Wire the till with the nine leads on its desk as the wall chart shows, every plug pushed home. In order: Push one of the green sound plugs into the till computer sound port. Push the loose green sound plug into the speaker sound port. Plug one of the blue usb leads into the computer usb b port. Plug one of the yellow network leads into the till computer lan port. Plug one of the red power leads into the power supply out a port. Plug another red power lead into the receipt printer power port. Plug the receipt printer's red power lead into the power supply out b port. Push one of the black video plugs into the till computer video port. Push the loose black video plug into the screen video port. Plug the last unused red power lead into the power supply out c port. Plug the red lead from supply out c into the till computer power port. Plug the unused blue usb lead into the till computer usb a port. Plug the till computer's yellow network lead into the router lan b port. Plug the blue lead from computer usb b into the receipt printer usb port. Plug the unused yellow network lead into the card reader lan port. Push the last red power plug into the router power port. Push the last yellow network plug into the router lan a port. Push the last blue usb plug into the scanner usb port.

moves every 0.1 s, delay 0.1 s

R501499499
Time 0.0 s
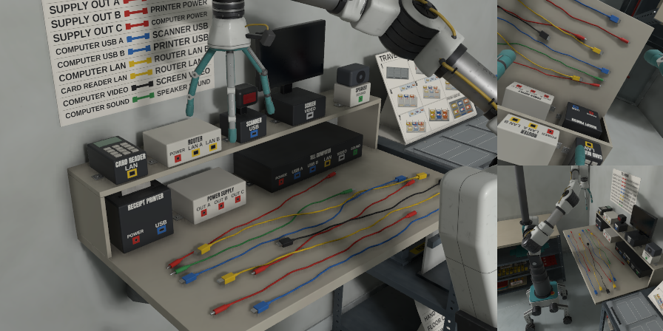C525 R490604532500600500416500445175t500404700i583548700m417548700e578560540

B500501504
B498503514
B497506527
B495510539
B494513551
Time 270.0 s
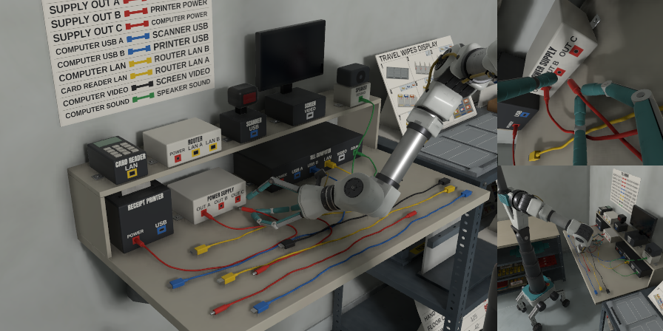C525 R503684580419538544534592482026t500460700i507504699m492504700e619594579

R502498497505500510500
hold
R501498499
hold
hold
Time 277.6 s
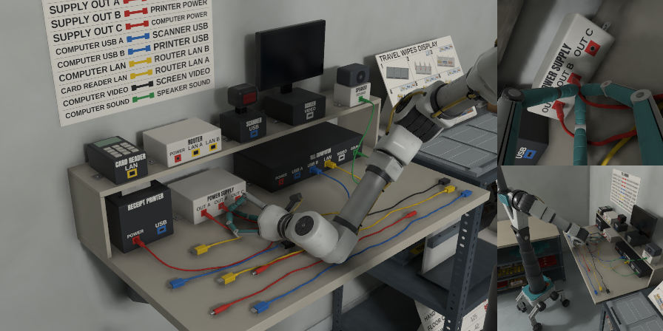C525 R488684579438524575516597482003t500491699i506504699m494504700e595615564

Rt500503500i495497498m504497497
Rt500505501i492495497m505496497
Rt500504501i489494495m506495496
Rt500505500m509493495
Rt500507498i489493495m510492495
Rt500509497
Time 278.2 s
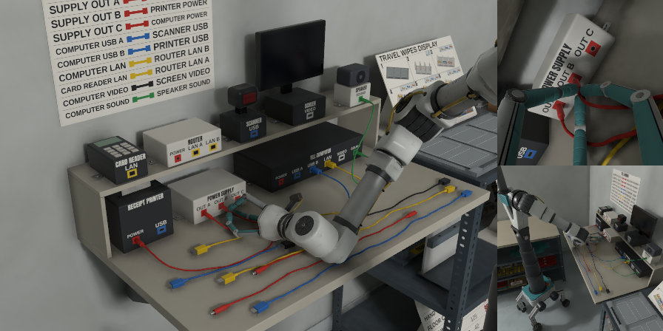C525 R488684579438524575516597482003t500491701i506504699m493504699e595615564

hold
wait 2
R499499502t500503498i495496498m507496498
R498498503t500505497i493494497m510494496
R498497504t500506496i490492496m513492495
R497496505t500508496i487490495m516489493
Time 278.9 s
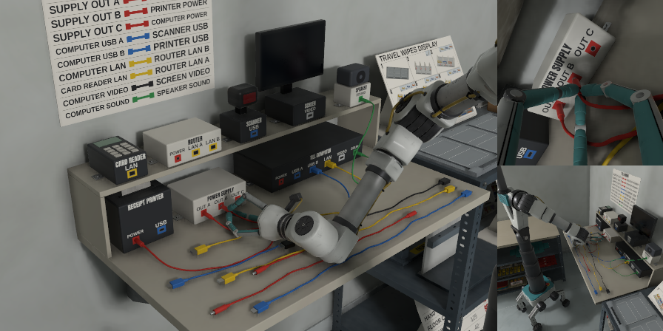C525 R488684580438524574516597482003t500492699i506504699m494504699e595615564

Rt500510496i485489493m518488491
R498497504500500501500t500513498i482488492m520487490
hold
hold
Rt500504499i496499499m503498499
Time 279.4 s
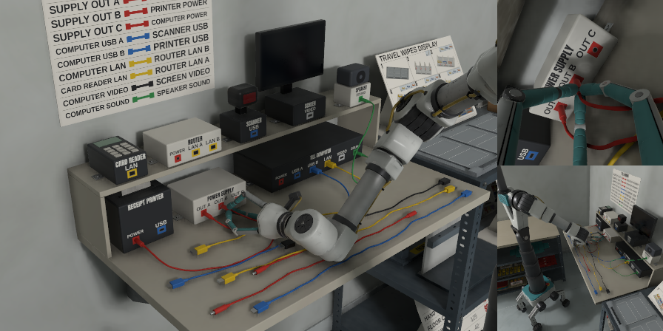C525 R488683580437524574515597482001t500491700i506502699m495503699e595614565

Rt500506498i493498498m505497498
R498500505t500508497i490497496m507496497
R497501507t500509496i487495494m510493495
R496501508t500510496i485492493m513490493
R496501509t500510497i483488492m516486492
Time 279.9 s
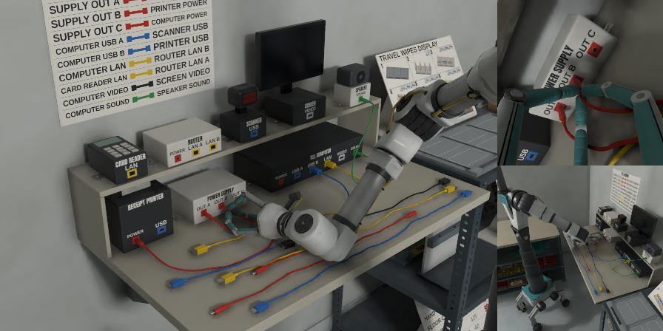C525 R487684581437524574515597482002t500494699i505506698m494506699e595614565

R496500508
hold
Rt500499502i496492499m507493498
Ri495490498m510491497
Rt500502502i493487497m513489495
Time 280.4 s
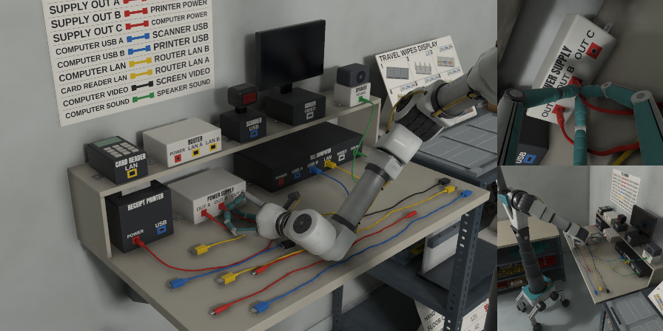C525 R487684582437524574515597482002t500493699i505505699m493504699e595614565

Rt500504501i490486495m517488493
Rt500507499i487487492m519487490
R498498504t500510497i483488490m522487488
R499498503
R499498501
